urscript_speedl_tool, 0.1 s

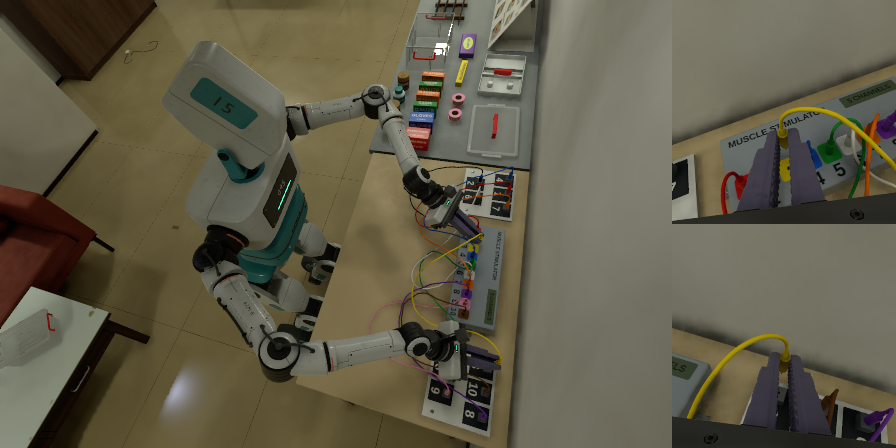R 228 1026 173, 77 63 -10, -13 0 -99, 11. L 250 1005 521, 65 64 -42, -54 0 -84, 11. Base. Camera 1129, -15 85 51, 99 17 0

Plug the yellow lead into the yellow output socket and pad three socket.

speedl(in_tool([-0.069, -0.007, 0.022, 0.00, 0.00, 0.00]), a=5) # right
rq_move(255) # right
speedl(in_tool([-0.068, 0.005, 0.021, 0.00, 0.00, 0.00]), a=5) # left
rq_move(254) # left
set_base([0.000, 0.000, 0.00])
